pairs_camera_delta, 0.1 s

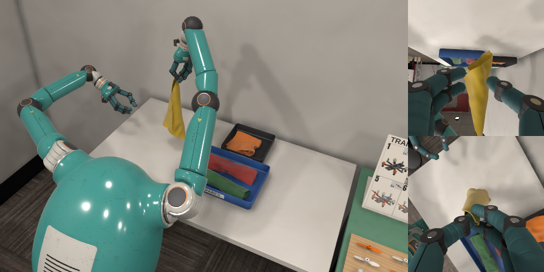R -100 -231 1553, -25 67 70, 81 -26 53, 0, tips 0 -5 145, 12 2 147, -12 -1 146. L -322 -128 1722, 78 62 4, 42 -57 71, 28, tips 0 23 146, 12 -22 147, -12 -22 147. Base. Camera 1163, 5 -77 -64

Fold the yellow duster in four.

R: position x=-2 y=+0 z=-2 rotation rx=-1.0 ry=+0.7 rz=+2.2 thumb thumb_x=+0 thumb_y=+25 thumb_z=-16 index index_x=+0 index_y=-22 index_z=-13 middle middle_x=+0 middle_y=-18 middle_z=-11 | L: grip=-1 thumb thumb_x=+0 thumb_y=+0 thumb_z=+0 index index_x=+0 index_y=+0 index_z=+0 middle middle_x=+0 middle_y=+0 middle_z=+0 | base forward=+0 left=+0 turn_left=+0.0
